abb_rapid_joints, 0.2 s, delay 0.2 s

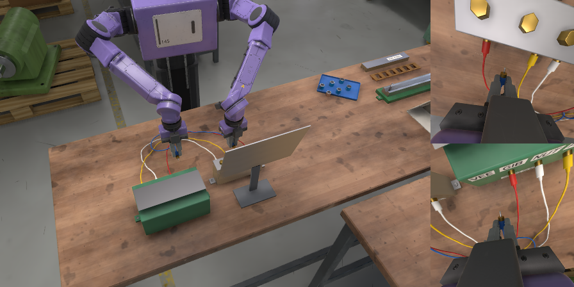R joints 116 18 44 84 -49 -63 68, 591 -116 80, 17 -1 -99, 1 -100 1, 12. L joints 110 11 44 70 -30 -75 72, 586 102 64, -4 0 -100, 19 -98 0, 12. Torso joints 782. Base. Camera 1410 -174 1069, -63 16 -76, 26 97 -1
T_ROB_R: MoveAbsJ [115.8,17.5,44.3,83.7,-48.7,-62.9,68.2], vmax, fine, tool0;
T_ROB_R: g_MoveTo 12.3;
T_ROB_L: MoveAbsJ [110.0,11.0,44.0,69.5,-29.8,-74.8,71.7], vmax, fine, tool0;
T_ROB_L: g_MoveTo 12.0;
Set_torso [781.6];
Set_base [0.0,0.0,0.0];

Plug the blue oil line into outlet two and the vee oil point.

T_ROB_R: MoveAbsJ [105.7,12.7,49.3,65.7,-46.4,-66.5,54.4], vmax, fine, tool0;
T_ROB_R: g_MoveTo 0.2;
T_ROB_L: MoveAbsJ [105.2,8.6,45.5,58.6,-28.0,-79.0,64.0], vmax, fine, tool0;
T_ROB_L: g_MoveTo 0.2;
